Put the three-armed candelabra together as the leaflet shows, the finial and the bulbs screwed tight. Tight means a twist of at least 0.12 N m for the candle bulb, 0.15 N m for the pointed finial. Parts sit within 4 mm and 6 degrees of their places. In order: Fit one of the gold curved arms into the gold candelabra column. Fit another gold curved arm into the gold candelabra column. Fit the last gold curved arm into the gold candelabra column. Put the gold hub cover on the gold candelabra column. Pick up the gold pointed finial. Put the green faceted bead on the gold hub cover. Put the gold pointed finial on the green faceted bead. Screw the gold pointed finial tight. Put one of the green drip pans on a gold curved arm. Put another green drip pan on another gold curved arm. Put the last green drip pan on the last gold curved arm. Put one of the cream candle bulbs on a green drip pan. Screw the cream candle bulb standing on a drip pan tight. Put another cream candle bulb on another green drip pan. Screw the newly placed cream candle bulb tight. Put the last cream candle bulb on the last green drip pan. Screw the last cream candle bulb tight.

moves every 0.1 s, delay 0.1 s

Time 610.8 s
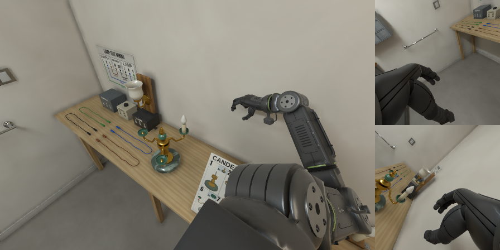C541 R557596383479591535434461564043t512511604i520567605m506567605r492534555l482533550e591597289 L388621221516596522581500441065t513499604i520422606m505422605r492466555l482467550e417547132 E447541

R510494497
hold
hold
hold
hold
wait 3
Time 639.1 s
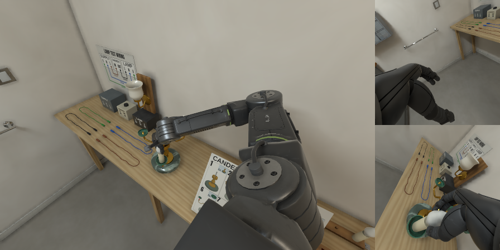C541 R473629362502600499441502581028t512519604i520559605m505559605r491535548l482535543e558565344 L388621221516596522581500441065t513499604i520422606m505422605r492466555l482467550e417546132 E447541

R502499500500438501500t500495500i500505500m500505500r500500501l500500501
R501498501500439502500m500506499r501498503l500498502
R501498502500440502500m500504500r500499505l500499502
R500497502500441502500m500501500l501499504e486503506
R499498501499440502500r500500502l501499504
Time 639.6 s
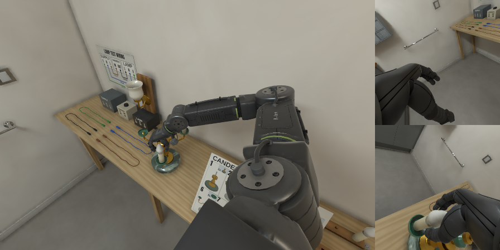C541 R473629362504600501400504509038t512514604i520564605m505565605r492533551l482534545e563560343 L388621221516596522581500441065t513499604i520422606m505422605r492466555l482467550e417547132 E447541

R498498500498438502500r500500502l500500503
R498497499498441502500
R499498498498447502500r500500502l500500501
R500498497499463501500
R501499498499479500500
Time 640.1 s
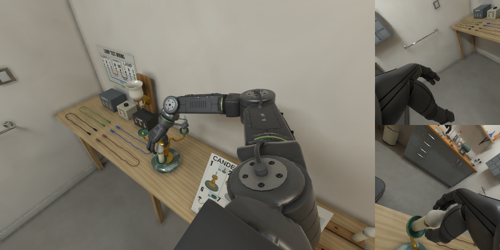C541 R473629362501600502424502435038t512514604i520564605m505565605r492533554l482533549e553565346 L388621221516596522581500441065t513499604i520422606m505422605r492466555l482467550e417546132 E447541

Rr500500501l500500501
R501499499
hold
hold
Rt500504500i500495500m500496500
R500499499t500505500m500495500
